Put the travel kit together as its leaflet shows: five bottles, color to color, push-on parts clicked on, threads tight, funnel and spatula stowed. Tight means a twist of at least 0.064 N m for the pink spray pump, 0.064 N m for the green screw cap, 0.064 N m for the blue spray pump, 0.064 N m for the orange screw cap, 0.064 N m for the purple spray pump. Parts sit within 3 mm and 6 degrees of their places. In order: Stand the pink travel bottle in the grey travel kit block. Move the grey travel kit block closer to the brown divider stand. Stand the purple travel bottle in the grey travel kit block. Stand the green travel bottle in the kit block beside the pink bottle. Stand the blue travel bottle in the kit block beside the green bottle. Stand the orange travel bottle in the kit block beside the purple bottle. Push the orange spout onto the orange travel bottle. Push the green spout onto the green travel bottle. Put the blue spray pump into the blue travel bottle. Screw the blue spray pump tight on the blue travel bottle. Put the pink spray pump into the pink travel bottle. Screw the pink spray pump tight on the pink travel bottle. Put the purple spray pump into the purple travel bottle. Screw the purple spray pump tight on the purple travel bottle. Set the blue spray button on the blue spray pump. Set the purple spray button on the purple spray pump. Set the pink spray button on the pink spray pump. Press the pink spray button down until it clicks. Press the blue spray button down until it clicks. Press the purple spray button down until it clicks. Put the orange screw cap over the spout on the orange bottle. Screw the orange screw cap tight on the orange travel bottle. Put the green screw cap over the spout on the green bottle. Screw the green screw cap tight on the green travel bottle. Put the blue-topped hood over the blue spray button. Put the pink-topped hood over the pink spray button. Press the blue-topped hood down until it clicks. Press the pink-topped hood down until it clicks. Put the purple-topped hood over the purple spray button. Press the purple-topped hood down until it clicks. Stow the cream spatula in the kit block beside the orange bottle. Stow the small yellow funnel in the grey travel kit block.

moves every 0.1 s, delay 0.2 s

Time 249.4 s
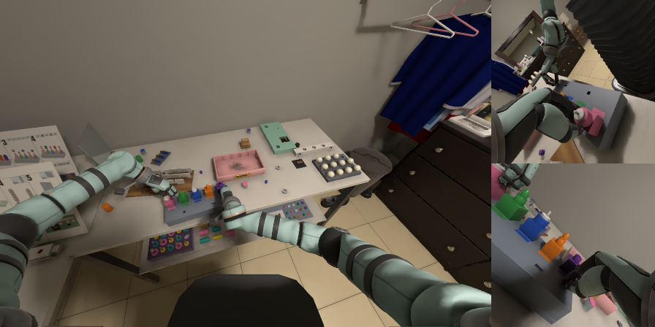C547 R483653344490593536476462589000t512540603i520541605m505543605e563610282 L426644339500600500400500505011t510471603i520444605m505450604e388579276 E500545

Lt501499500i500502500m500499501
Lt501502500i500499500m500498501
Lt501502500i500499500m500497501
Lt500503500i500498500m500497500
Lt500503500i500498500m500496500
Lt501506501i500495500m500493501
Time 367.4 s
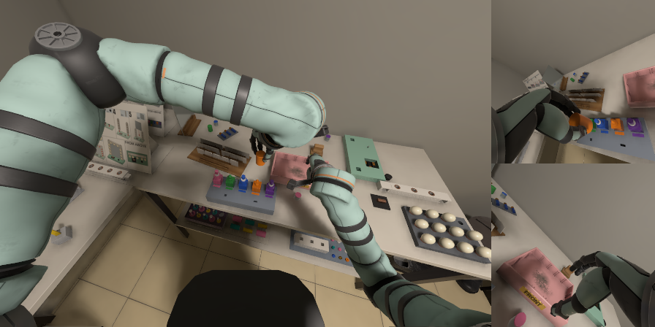C549 R555607332509594532526467591061t513502605i520574605m505576605e586618256 L516581328500600500547500411020t513476605i520444605m505443606e454518306 E500545

R453504479513499497500i500495500m500495500e487504498 L499542515
R457508480512499497500t500504500i500495500m500495500e487503498 L500542514
R471520486508500498500i500495500m500495500e497501496 L500538511500501500500
R487533494504500499500t500504500i500495500m500495500 L500533507
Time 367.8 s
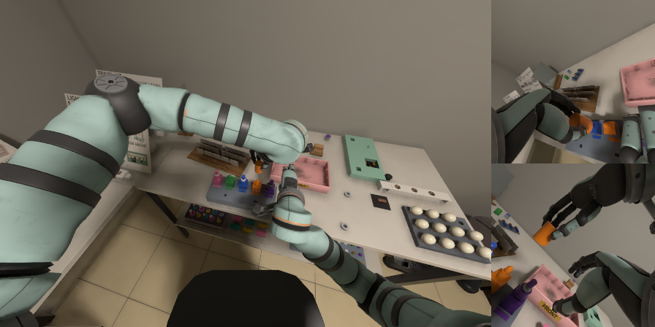C549 R534608324514585551522447582051t513506605i520569605m505570605e581621253 L516600335500600499547499412020t513476605i520444605m505443606e455533310 E500545

R497540498t500504500i500495500m500495500 L500526503501500500500
R500542499t500504500i500495500m500495500 L500518501
R500536499t500504500i500495500m500495500e510498497 L500508499
R500529499t500504500i500495500m500495500e508498500 L499502499
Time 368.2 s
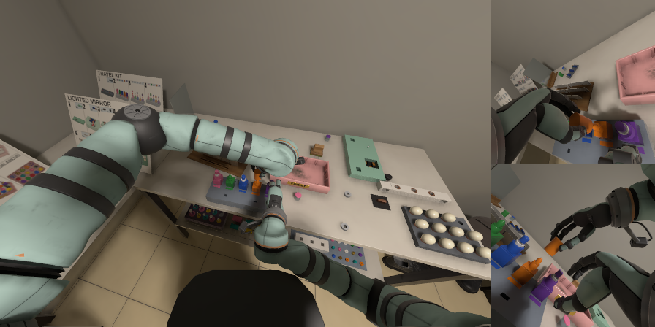C549 R528626321516581556522442578039t513511605i520562605m505564605e583621249 L516615338500600499546500411020t513476605i520444605m505443606e456547310 E500545

R500521499t500505500i500495500m500495500
R499514499t500505500i500495500m500495500
R499511499t499505500i500495500m500495500
R500512500t500502500i500495500m500495500
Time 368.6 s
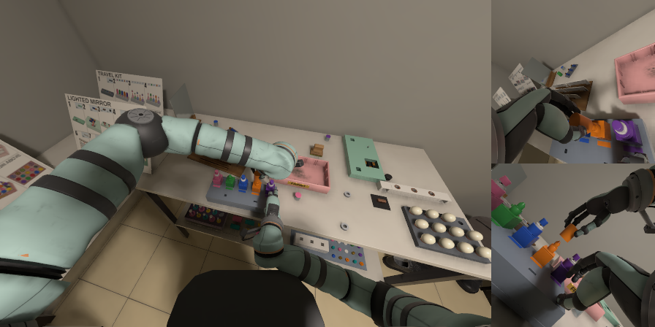C549 R528635321515581556522442579027t513518604i520556605m505558605e585621248 L516616338500600500546500411020t513476605i520444605m505443606e457548311 E500545

R501509502t500499501i500495500m500495500
Rt499496502i500494500m500495500
Rt499494503i500494500m500495500
Rt499493504i500494500m500495500 Lm499508497
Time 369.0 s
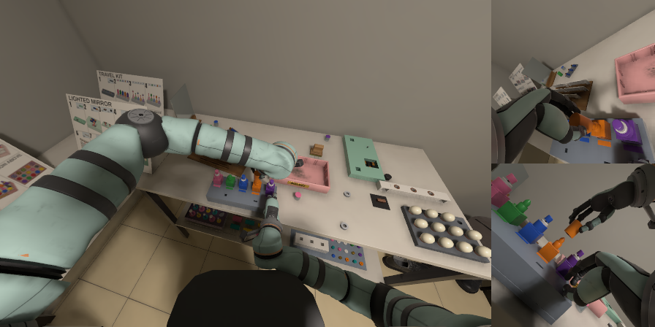C549 R528639322515582556522442579006t514533601i520551606m505552605e585621249 L516615339500600500546500411020t513476605i520444605m505443606e457548311 E500545

Rt499494504i500494500m500495500
Rt499495503m500495500
Rt499496503m500495500
Rt499497503m500496500
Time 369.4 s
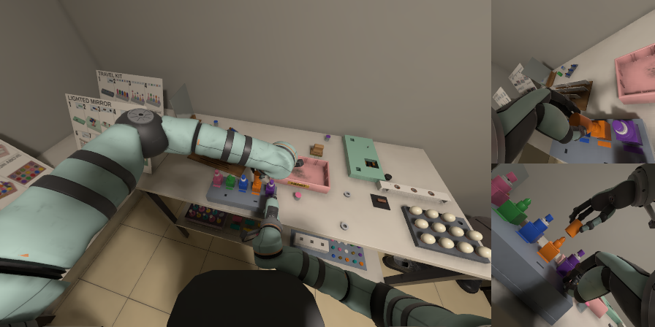C549 R528639321515582556522442579000t514536602i520545606m505546605e585621248 L516615338500600500546500411020t513476605i520444605m504443605e457548311 E500545

hold
Rt499498502
Rt499497501i499496499m500497499 L500498500
Rt501514493i496487495m499489494
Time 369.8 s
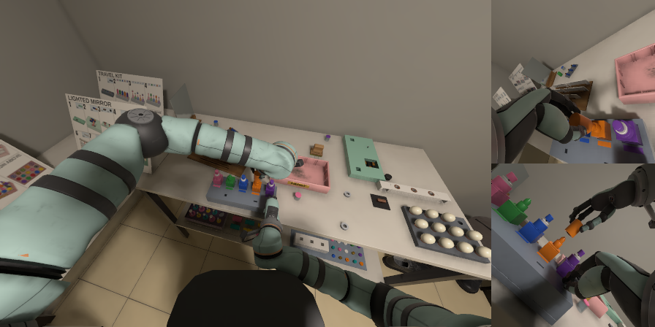C549 R528639321515582556522442579000t514539603i521544606m505544606e585621248 L516615338500600500546500411020t513476605i520444605m504443605e457548311 E500545

Rt505531478i493478488m497479486
Rt509541459i490470480m496473478
Rt508538465i489473482m496476481
Rt507534471i491478486m497479484
Rt506525480i492481488m498486490
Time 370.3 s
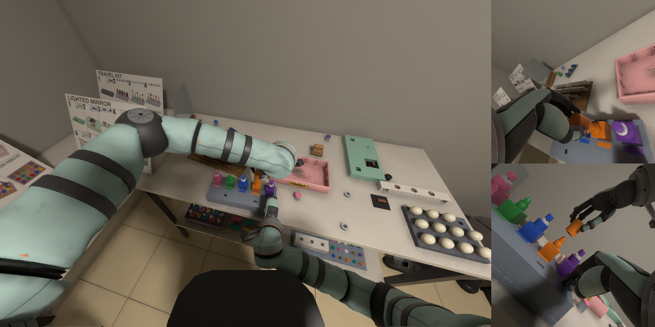C549 R528639322515581556521442579000t513548598i519538604m504536601e585621248 L516615338500600500546500411020t513476605i520444605m504443605e457547310 E500545

Rt504513491i494486492m499496499
Rt504510494i495488493m500498500
Rt503507496i495489494m500500501 L500500500
Rt502502499i496491496m500502503 L500504500502500499500
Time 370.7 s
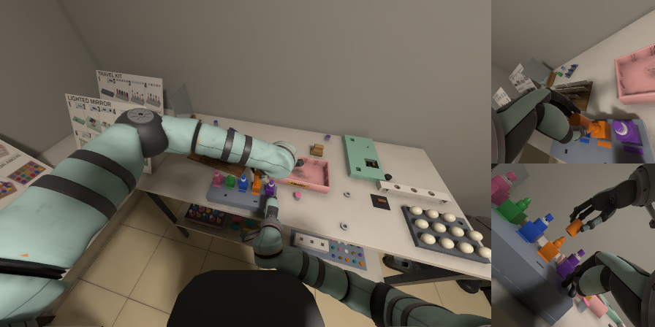C549 R528639321515582556521442579000t513553596i519537604m504529597e585621248 L516615338500600500546500411020t513476605i520444605m504443605e457547311 E500545

Rt500496504i499495497m500506504 L500507501503500498500
Rt499489508i500498498m500509506 L499507500
Rt497485509i500500498m500511506 L499507500
L500507500
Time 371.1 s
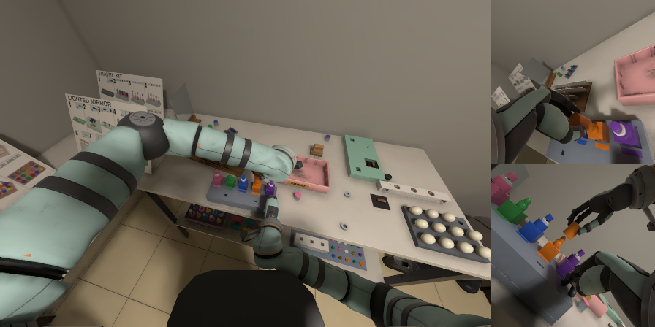C549 R528639321515582556521442579000t513551598i521538604m504531598e585621248 L516618339501600502546501411020t513476605i520444605m504443605e456550311 E500545

L500507499
L500505499
L500504499
R500500500i501500500 L499504499
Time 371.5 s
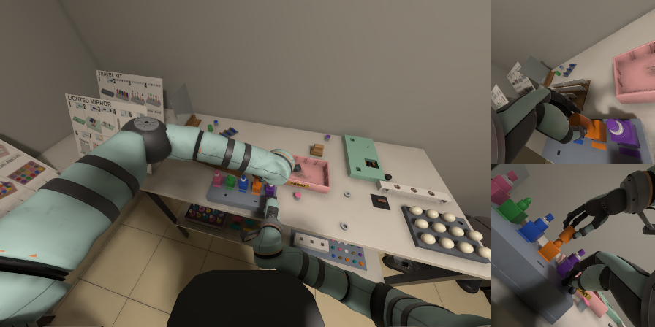C549 R528639321515582556521442579000t513546603i521538602m504535600e585621248 L516621339502600502546501411020t513476605i520444605m504443605e457552311 E500545

L499504499
L500504500
L500503500
Rm499505504
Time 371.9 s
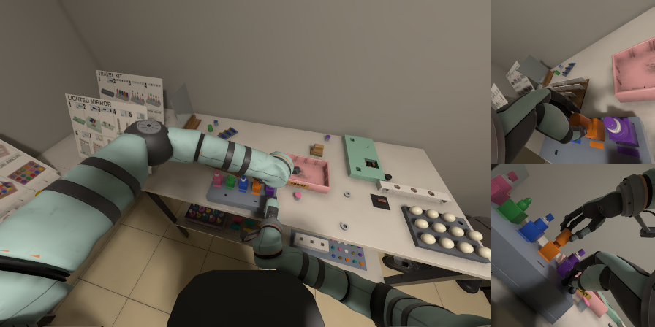C549 R528639321515582556521442579000t513546603i521538602m504535600e585621248 L516624339502600502546501411020t513476605i520444605m504443605e457553310 E500545

hold
Rt498491503
Ri502500500
Rt498492502
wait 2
Lt499490498m501507498
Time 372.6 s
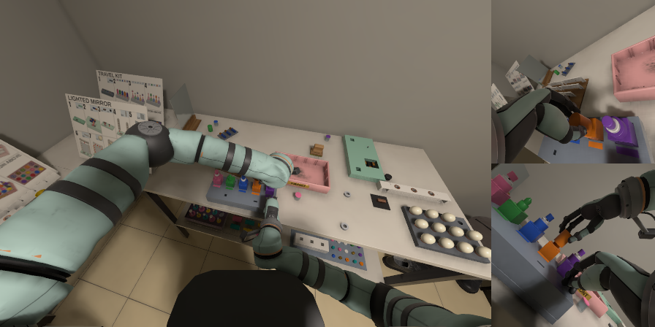C549 R528639321515582556521442579000t512545603i521538602m504536600e585621248 L516624339502600502546501411020t513476605i520444605m504443605e457554310 E500545

hold
L500499499499500500500
L500500499498500501500
Rt497492503 L500500500498506502500
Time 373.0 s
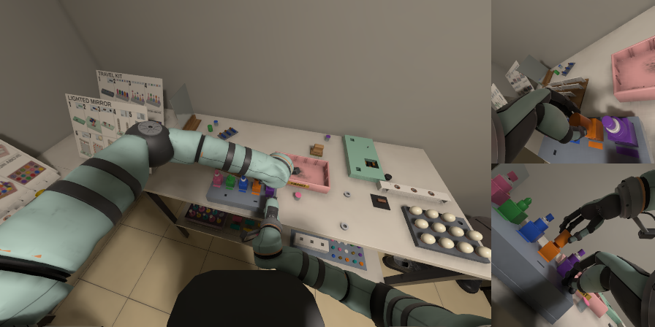C549 R528639321515582556521442579000t512545602i521538602m504536600e585621248 L516624339502600502546501411020t512477605i520444605m505444605e457554310 E500545

L500500500499514501500
L499500499500524500500
Rm499505504 L499500498500534500500
Rt498492502 L499500498500540500500t500488497m500506498
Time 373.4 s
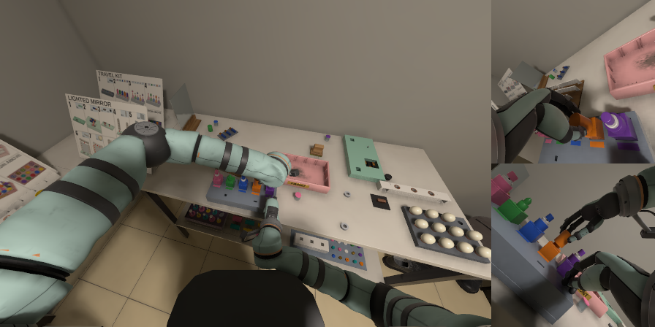C549 R528639321515582556521442579000t512545603i521538602m504536600e585621248 L516624339500600500532500405020t512477605i520445605m505444605e455554311 E500545

L499500499500541500500
Rm498505503 L499500499500541499500
L499500499500542499500
L499500499500542500500
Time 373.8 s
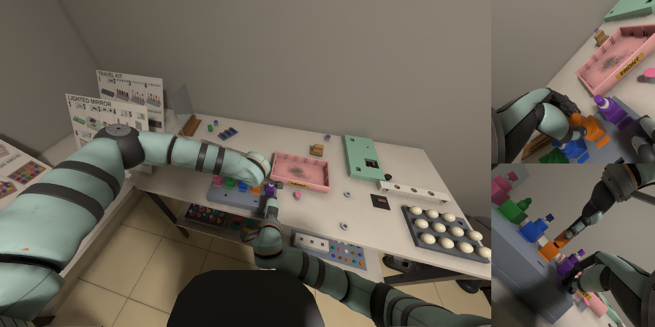C549 R528639321515582556521442579000t512545603i521538602m504536600e585621248 L516624339499600500474500403020t512477605i520445605m505444605e441556311 E500545

L499500499499541500500e486486499
L499501499499540500500
Rm499505503 L499501499500538500500
L499500501500536500500e500500500
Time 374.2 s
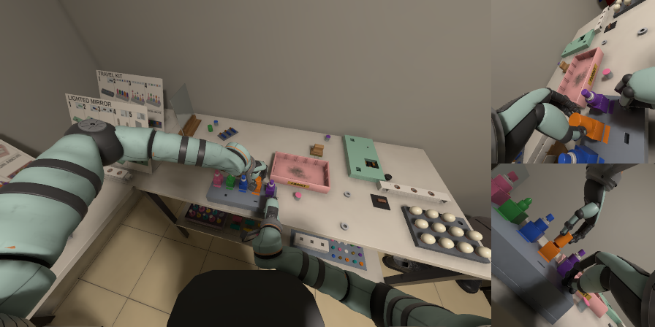C549 R528639321515582556521442579000t512544603i521538602m503536600e585621248 L516625338499600499422499437020t512477605i520444605m505443605e432553310 E500545

L499500501500537500500
L499500500500539499500
Ri502500500 L499500500499540499500
L499500500499541499500t501489497
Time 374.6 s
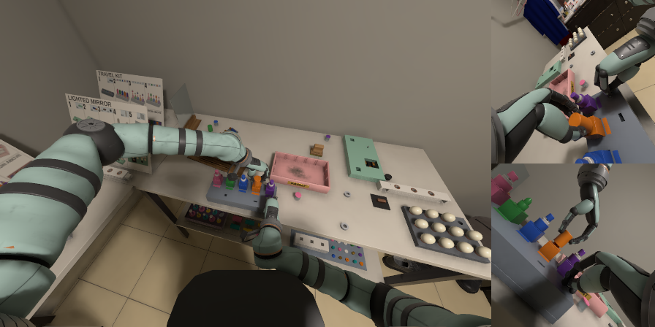C549 R528639321515582556521442579000t512544603i521538602m503537600e585621248 L516624339499600500401499489020t512477605i520444605m505443605e431553310 E500545

L500501499500542500500
L500501499500541500500
L500500500500541500500
Rt497492502 L500500500500539500500
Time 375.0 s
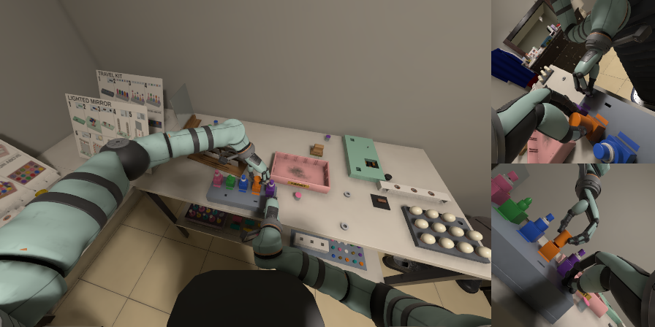C549 R528639321515582556521442579000t512544603i521539602m503537600e585621248 L515625339500600500413500550020t512476605i520444605m505443605e439564309 E500545

L500500500500531501500e546505493
L500500499500521501500t500493498i500503499m500504498
Rm500504503 L500500498500511501500t500498500i500501500m500501500
Lt500501500i500499500m500499500
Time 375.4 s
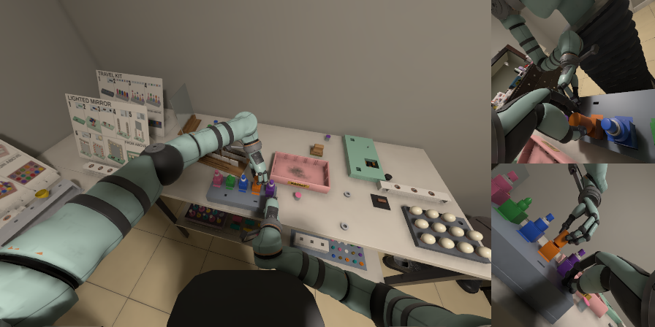C549 R528639321515582556521442579000t512544602i521539602m503536600e585621248 L515625339501600500449501586020t513476605i520444605m505443605e458566308 E500545

Lt500501500i500498500m500498500
Lt500501500i500497500m500497500
Lt500502500i500497500m500497500
Rm499504503 L499499499t500503500i500497500m500497500
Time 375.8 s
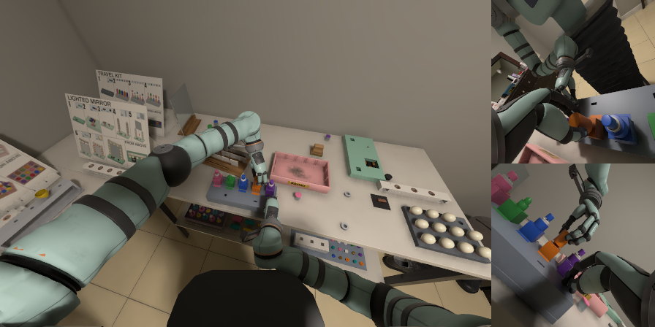C549 R528639321515582556521442579000t513544602i521539603m504537600e585621248 L516625339500600500454500589024t513479605i520442605m505441605e463566306 E500545

Ri503500500 Li500499500m500499500
Lt500503500i500499500
hold
Lt500501500
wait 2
L499498499500490500500
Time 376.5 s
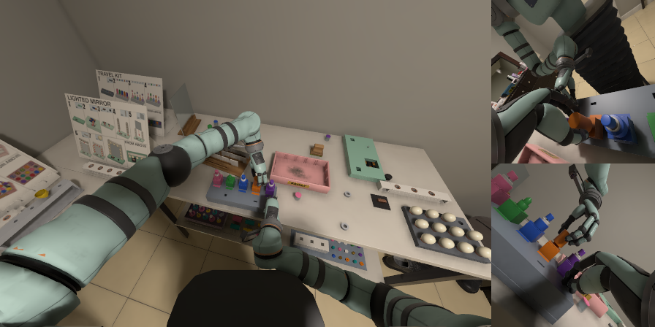C549 R528639321515582556521442579000t513544602i521539603m504536600e585621248 L515625339500600500454500589030t512482605i520440605m505439605e463566306 E500545

L499498499500478500500
L499499499500466499500
L499499499500456499500
L500498498500452499500
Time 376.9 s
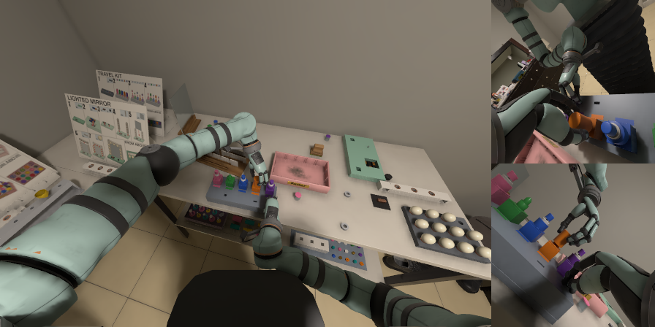C549 R528639321515582556521442579000t513544602i521539603m504536600e585621248 L515625339500600500429500570030t512482605i520440605m505439605e450568308 E500545

L500498498500452499500
Rt496492502 L500498499500452499500
L500498499500452499500
L501498499500453499500e486482501
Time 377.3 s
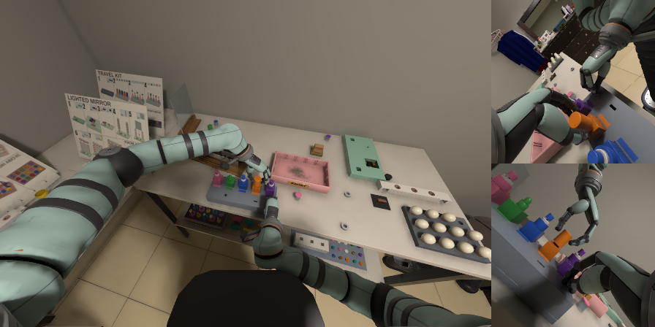C549 R528639321516582556521442579000t513544602i521539603m504537600e585621248 L515625339499600500401499513030t512482605i520439605m505439605e434568307 E500545

L501498498500454500500
L501498499500453500500
L501498500500452499500
L500498501501451499500
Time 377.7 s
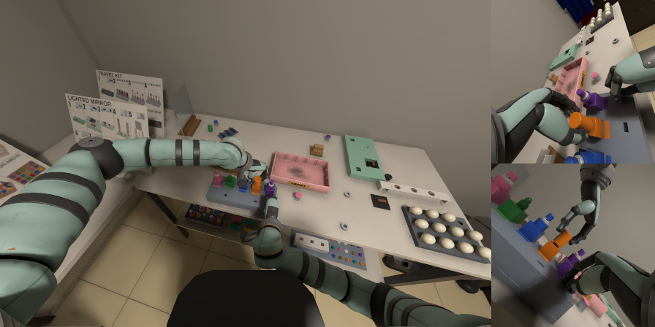C549 R528639321516582556521442579000t513544602i521539603m504536600e585621248 L516625338499600499422499437030t512482605i520439605m505439605e428563307 E500545

L500498501501452500500
L500498500501461500500
L500499500501471501500
L499499500500484501500
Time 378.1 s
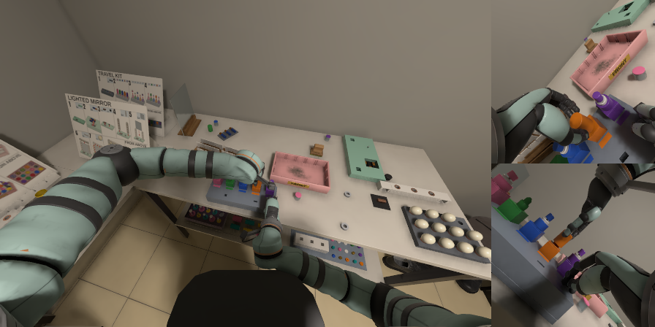C549 R528639321516582556521442579000t513544602i521539603m504536600e585621248 L516624339501600500473500404030t512482605i520439605m505439605e434567307 E500545

hold
hold
L500499499t500496500i500502500m500502500
Lt500493500i500505500m500505500
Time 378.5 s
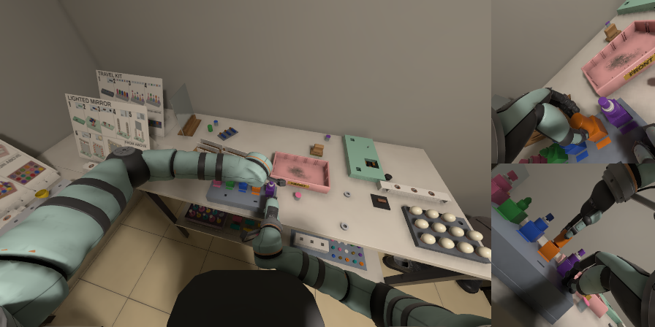C549 R528639321515582556521442579000t513544602i521539603m504536600e585621248 L516624339501600500493500400030t512482605i520439605m505439605e440569308 E500545

hold
Lt500494500i500505500m500505500
Lt500498499i499501500m500501500
Ri503500500 Lt501494498i499502499m500502499
Lt501489497i499504499m500503498
